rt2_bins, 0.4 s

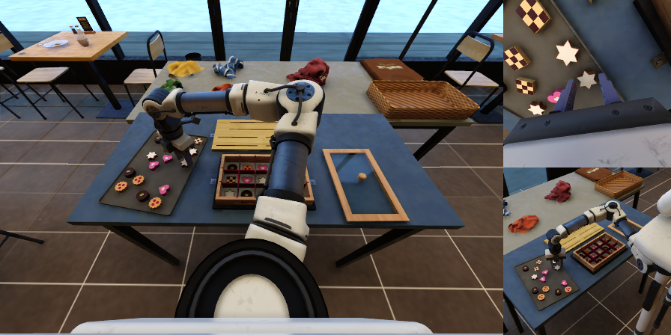R 675 244 17, 0 0 -100, -57 -82 0, 43. Base. Head 0 52. Camera 246 0 511, 62 0 -78, 0 -100 0

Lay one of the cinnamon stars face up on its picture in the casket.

0 128 128 124 128 128 126 156 128 128 128 128 128
